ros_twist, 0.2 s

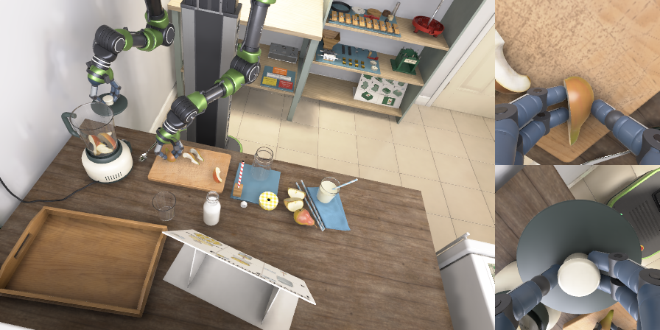R 366 -295 183, 0 0 -100, -86 50 0, 23, tips 0 -21 144, 12 18 146, -12 20 145. L 457 -29 34, 0 0 -100, 61 -79 0, 21, tips 0 21 145, 12 -18 147, -12 -15 146. Base. Camera 1220 289 1010, -63 0 -78, -15 98 12

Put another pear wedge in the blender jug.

right_twist: {linear: {x: 0.000, y: 0.000, z: 0.000}, angular: {x: 0.00, y: 0.00, z: 0.00}}
right_gripper: {position: 0.008}
right_thumb: {thumb_x: 0.000, thumb_y: 0.000, thumb_z: 0.000}
right_index: {index_x: 0.000, index_y: 0.000, index_z: 0.000}
right_middle: {middle_x: 0.000, middle_y: 0.000, middle_z: 0.000}
left_twist: {linear: {x: -0.001, y: -0.001, z: 0.052}, angular: {x: 0.00, y: 0.00, z: 0.00}}
left_gripper: {position: 0.006}
left_thumb: {thumb_x: 0.000, thumb_y: -0.005, thumb_z: -0.002}
left_index: {index_x: 0.000, index_y: 0.000, index_z: 0.000}
left_middle: {middle_x: 0.000, middle_y: 0.007, middle_z: -0.004}
cmd_vel: {linear: {x: 0.000, y: 0.000}, angular: {z: 0.00}}
